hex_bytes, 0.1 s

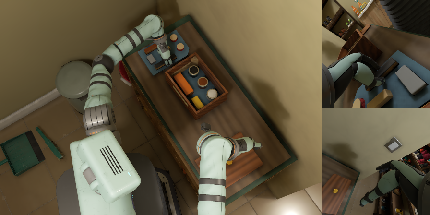R 149 1145 243, 0 100 0, 97 0 23, 81, tips 13 -10 103, 18 89 104, 3 90 105. L -112 1576 758, -1 100 -2, -51 1 86, 24, tips 13 -21 104, 18 -57 105, 4 -57 105. Base. Camera 1615, -8 95 32, 100 8 0

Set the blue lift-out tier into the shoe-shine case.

8008008008008008000008008008008008008008008008008007FD793800800800AF3800800800800800800800800800800800800
